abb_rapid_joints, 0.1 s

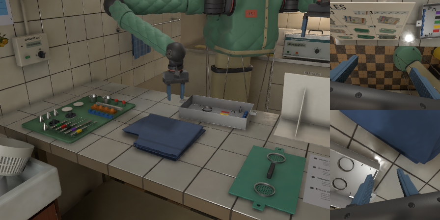R joints 84 94 -107 126 -104 71 31, 484 -554 111, 1 0 -100, 6 -100 0, 50. L joints 93 31 -82 114 -84 98 -151, 656 3 397, 0 0 -100, -81 -59 0, 110. Torso joints 854. Base. Camera 1707 -850 589, -90 18 -40, 20 98 0
T_ROB_R: MoveAbsJ [83.7,94.1,-106.9,126.1,-104.1,70.6,31.0], vmax, fine, tool0;
T_ROB_R: g_MoveTo 50.4;
T_ROB_L: MoveAbsJ [93.3,31.5,-81.7,113.9,-83.7,97.8,-150.7], vmax, fine, tool0;
T_ROB_L: g_MoveTo 110.0;
Set_torso [854.3];
Set_base [0.0,0.0,0.0];

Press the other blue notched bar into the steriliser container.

T_ROB_R: MoveAbsJ [85.5,99.1,-108.4,122.8,-102.9,70.0,14.6], vmax, fine, tool0;
T_ROB_L: MoveAbsJ [93.3,31.5,-81.7,113.8,-83.7,97.8,-150.8], vmax, fine, tool0;
Set_base [0.0,-0.1,0.0];
